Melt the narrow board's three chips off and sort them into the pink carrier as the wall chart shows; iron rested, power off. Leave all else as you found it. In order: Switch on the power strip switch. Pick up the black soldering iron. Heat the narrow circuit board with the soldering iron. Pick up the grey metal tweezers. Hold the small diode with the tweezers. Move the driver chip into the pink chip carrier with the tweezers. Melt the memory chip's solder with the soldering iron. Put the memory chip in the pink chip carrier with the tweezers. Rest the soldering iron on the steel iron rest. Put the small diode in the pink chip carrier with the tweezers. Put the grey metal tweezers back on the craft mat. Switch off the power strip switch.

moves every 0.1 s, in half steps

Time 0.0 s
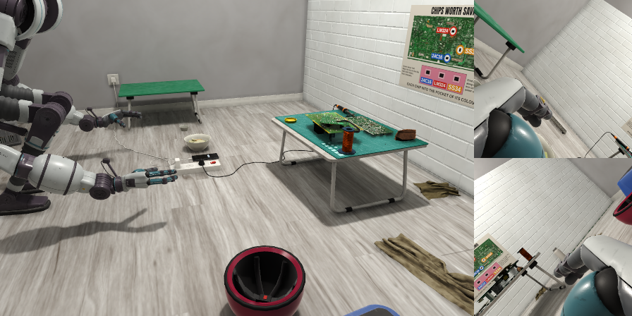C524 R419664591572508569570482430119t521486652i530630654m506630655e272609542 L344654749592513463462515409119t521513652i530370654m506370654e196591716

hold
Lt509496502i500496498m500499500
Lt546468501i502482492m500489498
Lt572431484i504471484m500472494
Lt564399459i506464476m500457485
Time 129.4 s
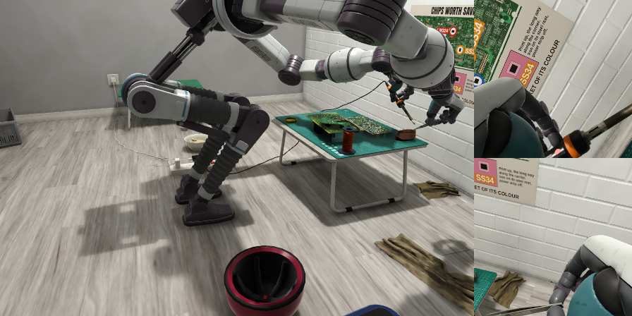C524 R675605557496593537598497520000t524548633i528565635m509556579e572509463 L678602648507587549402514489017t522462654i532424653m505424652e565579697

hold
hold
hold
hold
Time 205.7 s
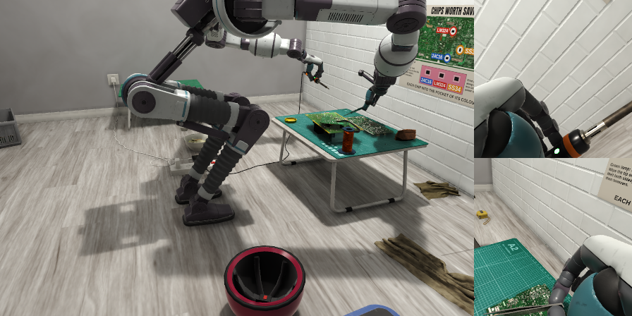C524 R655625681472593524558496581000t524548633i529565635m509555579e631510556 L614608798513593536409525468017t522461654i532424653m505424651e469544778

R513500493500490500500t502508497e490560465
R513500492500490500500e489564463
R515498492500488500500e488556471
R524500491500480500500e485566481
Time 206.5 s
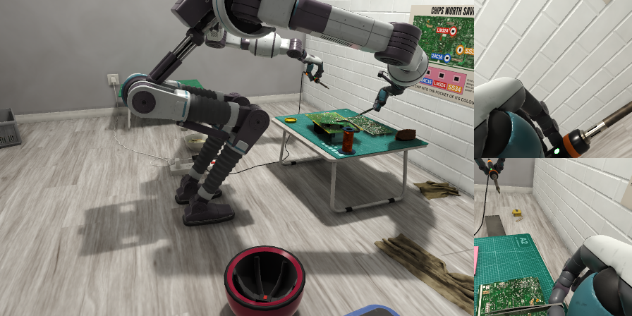C524 R666625675465593514530497595000t524548633i529565635m509555579e626536551 L614608798513593536409525468017t522461654i532424653m505424651e469544778

R548500480500462500500
R548500480500460500500e501514578
R546502479498460499500e500504592
R545498483498462499500e499498604
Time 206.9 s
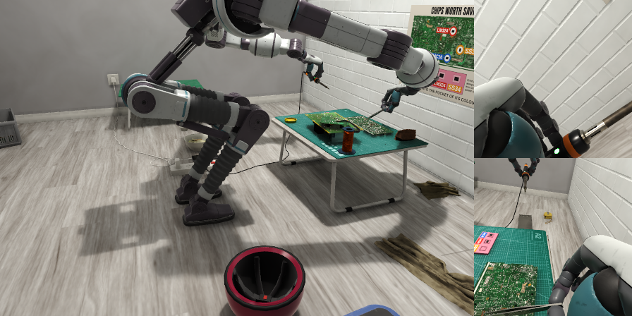C524 R676625670463593505503496600000t524548633i529565635m509555579e625541566 L614608798513593536409525468017t522461654i532424653m505424651e469544778

R538500485498468499500
R526506489498478499500
R514514494496488499500
R504516499
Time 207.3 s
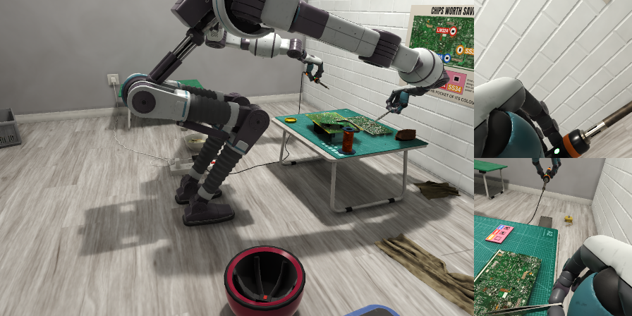C524 R681626667462592499486495599000t524548633i529565635m509555579e624542582 L614608798513593536409525468017t522461654i532424653m505424651e469544778

hold
hold
Rt503508496i501493497
hold
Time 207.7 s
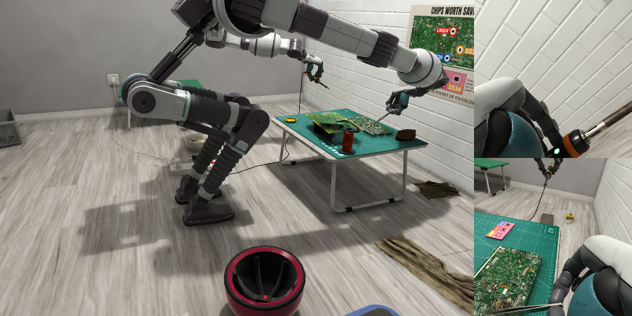C524 R681627667462593498485497599000t525548633i529566635m509555579e623542584 L614608798513593536409525468017t522461654i532424653m505424651e469544778

hold
Rt502507497i500494497
R498500499t502505498i500495498
R498502499t501504498i499497498
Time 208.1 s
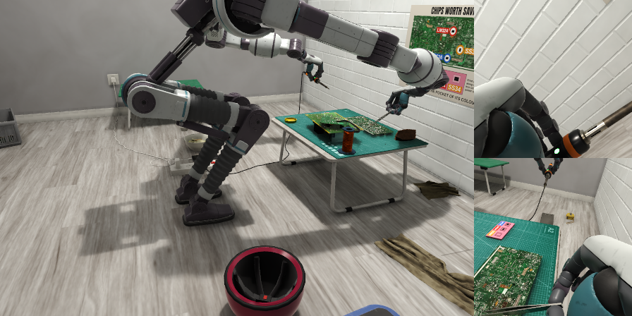C524 R681627667462593497485497599000t525548633i528566635m509555579e624542584 L614608798513593535409525468017t522461654i532424653m505424651e469544778

R500504500t501503499i500497499
R500506500t500502499i500498499m500500502
R500508500m500500504
R500510500t500501499i500498499m500499505
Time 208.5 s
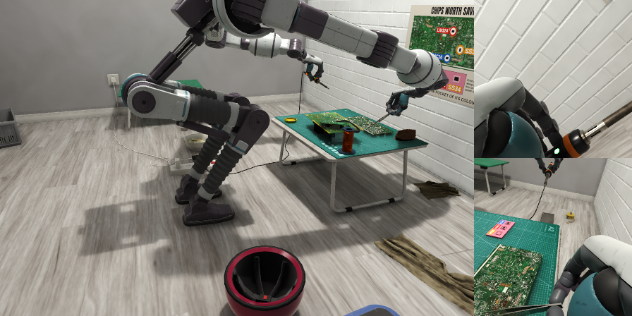C524 R681629667462593497486497599000t525547634i528566636m509555581e623543585 L614608798513593536409525468017t522461654i532424653m505424651e469544778

R499510502m500499505
Ri500499499m500499504
Rm500500504
hold
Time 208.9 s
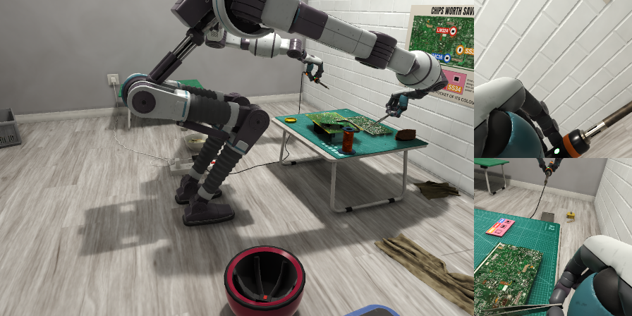C524 R681630667462593497485497599000t524547633i528566636m509554586e623543586 L614608798513593536409525468017t522461654i532424653m505424651e469544778

Rm500500503
hold
hold
R502500494500502500500m500500501
R502498488500504500500
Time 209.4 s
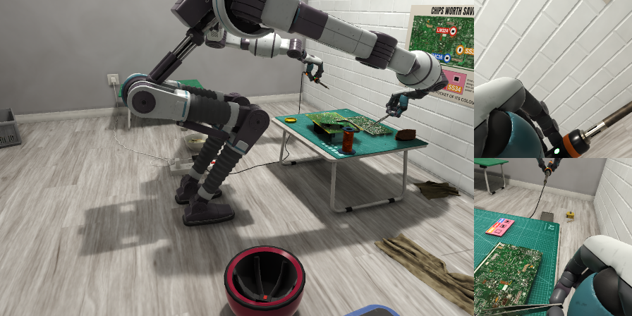C524 R681630667462593498486497599000t525547633i528567636m509554589e623543585 L614608798513593535409525468017t522461654i532424653m505424651e469544778

Rt500501500
hold
hold
hold
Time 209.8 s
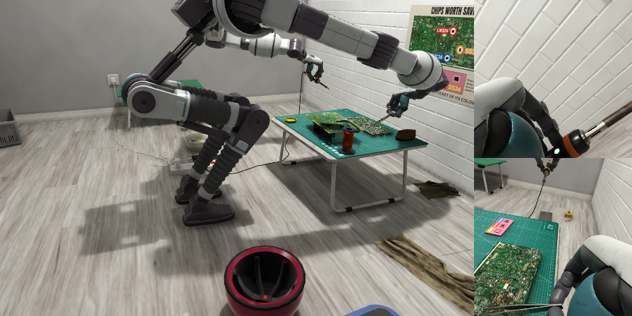C524 R681630666462593498487497599000t524546634i528567636m509554589e623543582 L614608798513593535409525468017t522461654i532424653m505424651e469544778

hold
R500500500500496500500
R498500499500494500500
R497498501500494500500
R500498500
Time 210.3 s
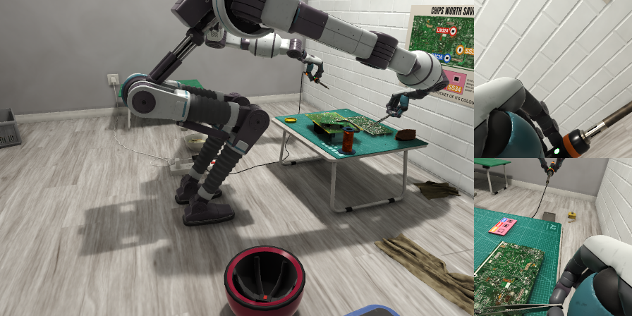C524 R681630666462593497484497599000t524546634i528567636m509554590e623543585 L614608798513593535409525468017t522461654i532424653m505424651e469544778

hold
hold
hold
R498500499500498500500
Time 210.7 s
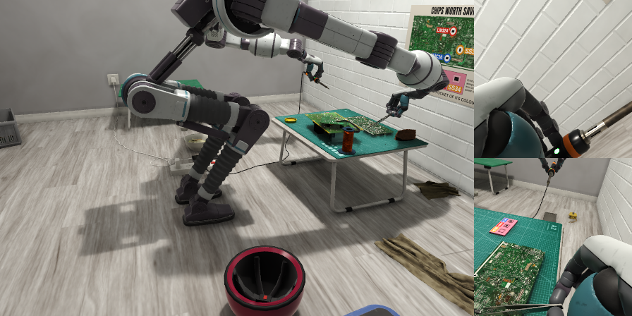C524 R681630666462593497484497599000t524546634i528567636m509554590e623543585 L614608798513593536409525468017t522461654i532424653m505424651e469544778

R496500499
R494500498500498500500
R492500498
R492500498
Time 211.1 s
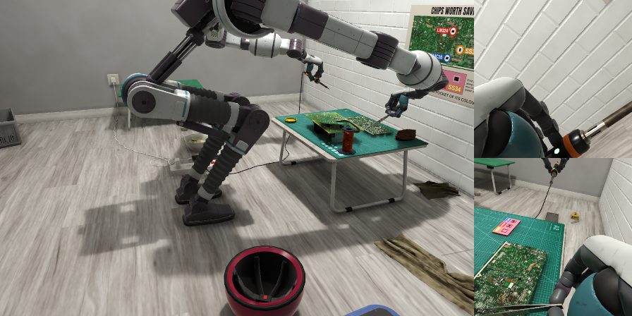C524 R680630666463593496482497598000t524546634i528567636m509554590e623543584 L614608798513593535409525468017t522461654i532424653m505424651e469544778

R494500498
hold
R498498499
hold
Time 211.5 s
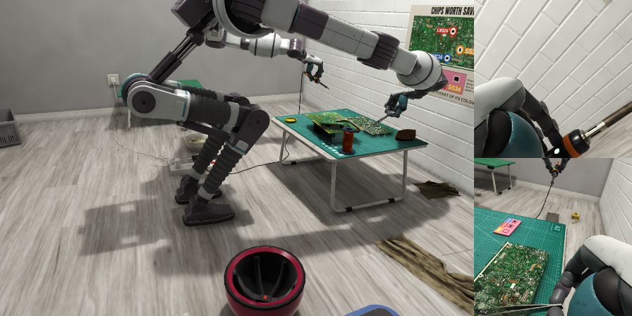C524 R679630665463593496482497598000t524546634i528567636m509554590e623543582 L614608798513593535409525468017t522461654i532424653m505424651e469544778

hold
Rt500503498i500498499m500500501
Rt501506497i501495498m500500499
Rt502509495i502492495m500500497
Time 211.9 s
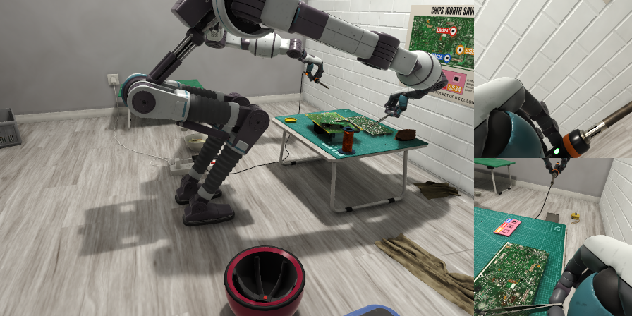C524 R679629665463593496482497598000t524547633i528566635m509554589e623543582 L614608798513593536409525468017t522461654i532424653m505424651e469544778

Rt502511495i502489494m500500496
Rm500500496
Rm500500496
Ri502491495m500500496
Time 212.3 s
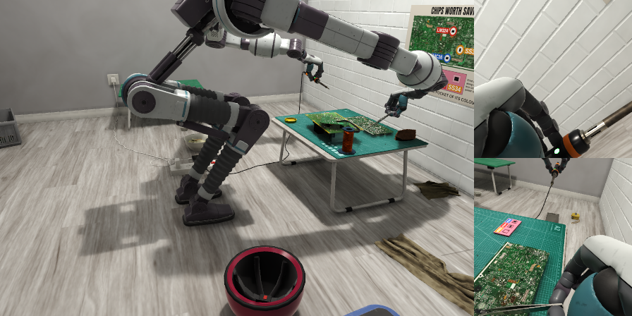C524 R679629665463593496482497598000t524548633i528565635m509554584e623543582 L614608798513593536409525468017t522461654i532424653m505424651e469544778

Rm500500496
Rm500500496
hold
Rm500501498
R500498500
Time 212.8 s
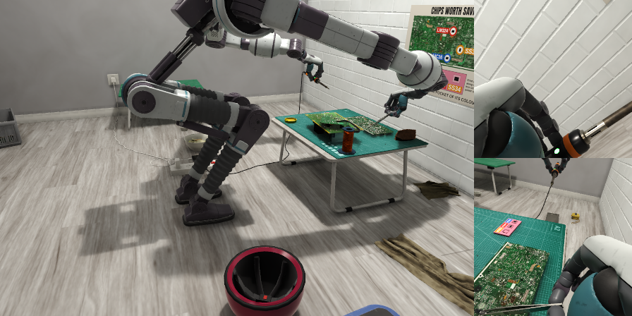C524 R679629665463593496482497598000t524548633i529565635m509554580e623543582 L614608798513593536409525468017t522461654i532424653m505424651e469544778

R500486500
R497474501500502500500
R486474504501514498500e513484431 L500498500
R475484507501526498500e512484401
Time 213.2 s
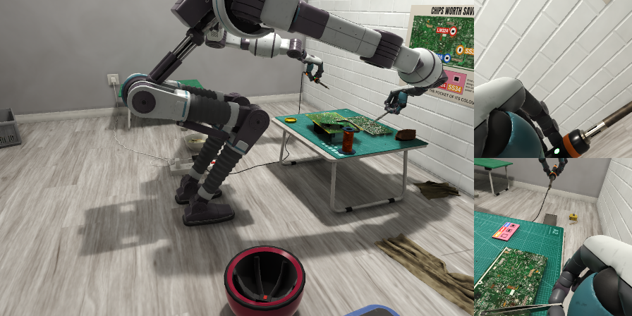C524 R678626666463593497486497599000t524548633i529565635m509555579e625541575 L614608798513593535409525468017t522461654i532424653m505424651e469544778

R464494508501534498500
R457496512501538496500
R454498513503540497500
R454496513503540497500
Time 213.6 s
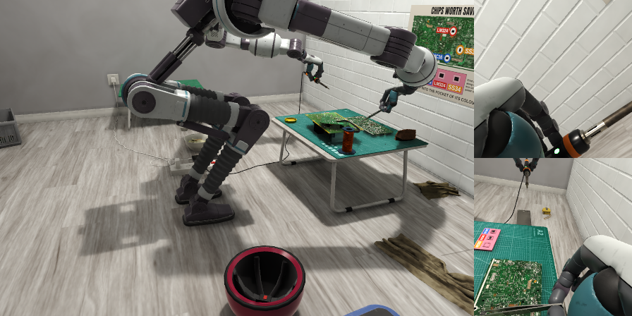C524 R670625669466594506512498599000t524548633i529565635m509555579e626538555 L614608798513593535409525468017t522461654i532424653m505424651e469544778

R456498513503540497500e500464433
R456496513501540496500
R458496512501538496500
R460498513501536496500
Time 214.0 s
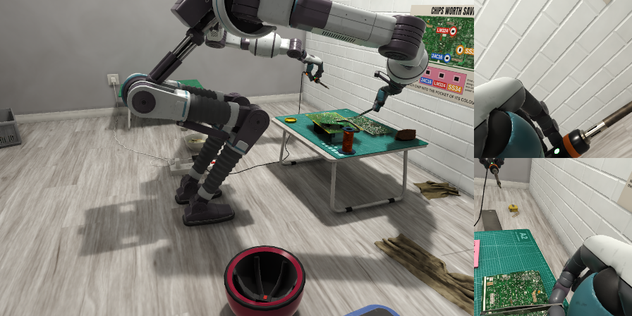C524 R662624672471595515539497592000t524548633i529565635m509555579e627528545 L614608798513593535409525468017t522461654i532424653m505424651e469544778

R465498510501530498500
R472498508501522498500
R480498504500518500500
R480498504498516499500e506466514
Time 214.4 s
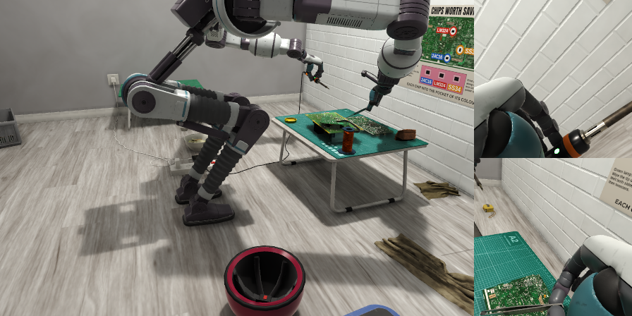C524 R656624674476595521555496584000t524548633i529565635m509555579e630512548 L614608798513593536409525468017t522461654i532424653m505424651e469544778

R479498506498516499500e497510489
R474500511498520499500
R469500511499526497500
R467498513499532497500
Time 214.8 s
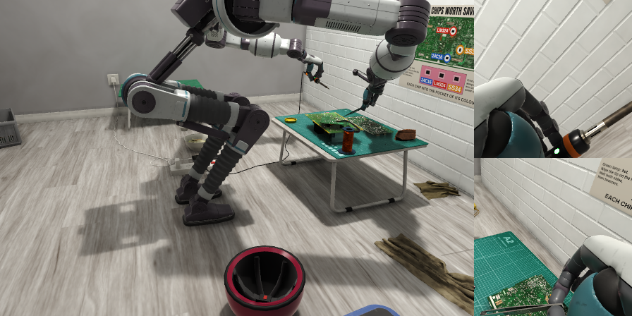C524 R651624676479595522566497575000t524548633i529565635m509555579e628521543 L614608798513593535409525468017t522461654i532424653m505424651e469544778

R464496514499538496500
R459496517499540496500e478576491
R455498515497540495500
R457496518497540497500
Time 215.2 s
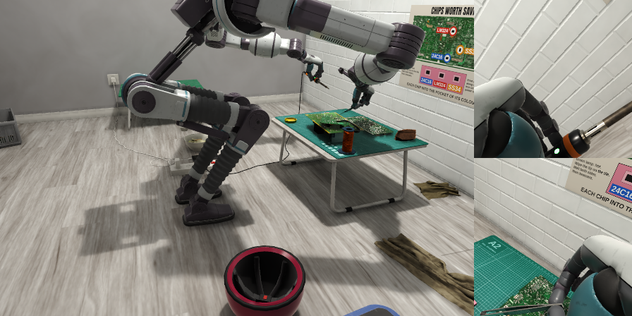C524 R643623679488596526584496554000t524548633i529565635m509555579e624537540 L614608798513593535409525468017t522461654i532424653m505424651e469544778

R455498517497540497500
R455498517497540497500e491544541
R455500517497540497500e495540551
R457500518496536499500e495536557
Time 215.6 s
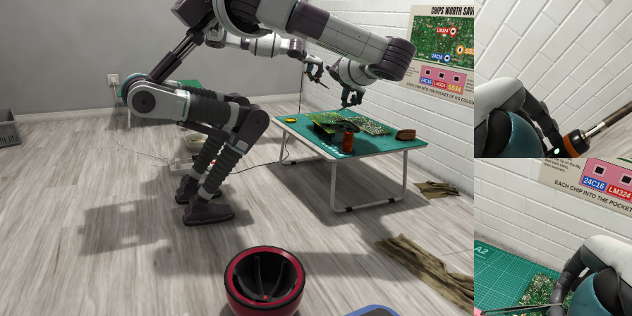C524 R635622682497596527596495528000t524548633i529565635m509555579e621547547 L614608798513593536409525468017t522461654i532424653m505424651e469544778

R462502515494530498500e494532553
R472504510494524498500e493526542
R484514505496514499500e494518527
R493518502
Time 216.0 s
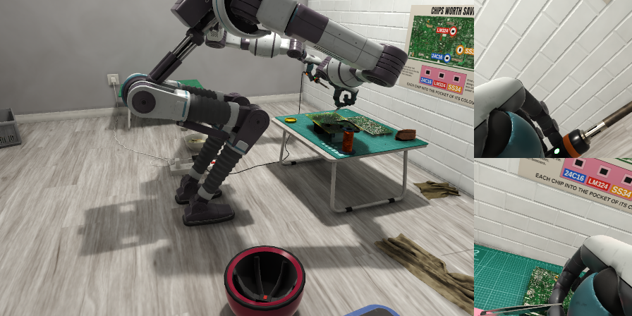C524 R629623685503597525599494511000t524548633i529565635m509555579e620552555 L614608798513593536409525468017t522461654i532424653m505424651e469544778

R498514499
hold
hold
hold
R499506502t503510495m500501499
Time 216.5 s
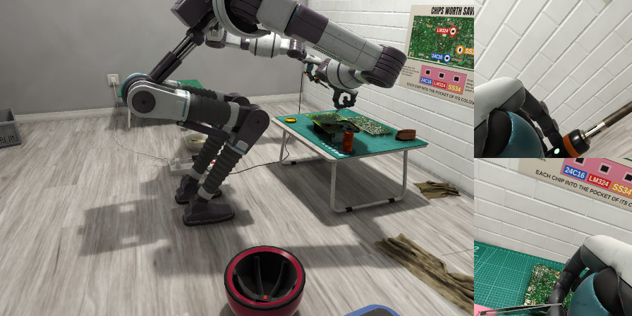C524 R629625685503597525599494511000t524548633i529565635m509555579e620553556 L614608798513593535409525468017t522461654i532424653m505424651e469544778

R499512502
R499514502
R499508502
R500504500
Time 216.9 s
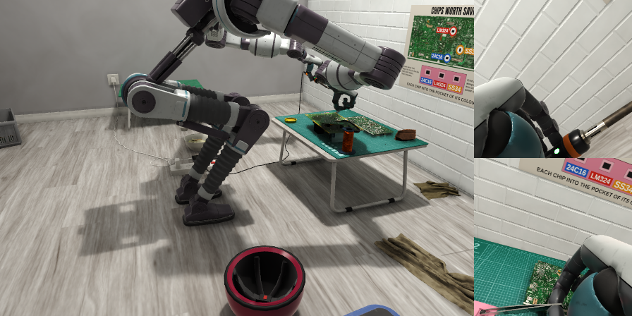C524 R629627685503597524599495511000t525548633i529565635m509556578e619554556 L614608798513593536409525468017t522461654i532424653m505424651e469544778

hold
hold
hold
R500498500
R498496499
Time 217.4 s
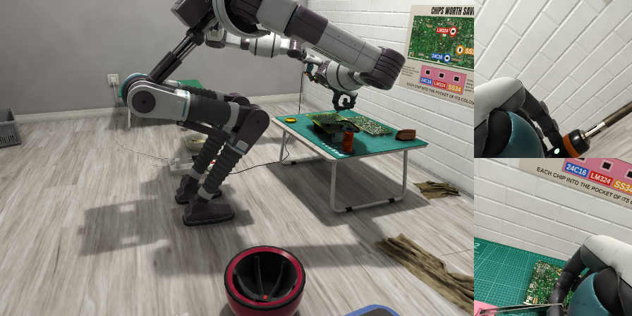C524 R629627685503597524599494511000t525548633i529565635m509556578e619555556 L614608798513593536409525468017t522461654i532424653m505424651e469544778

hold
R496500499
hold
R498502499
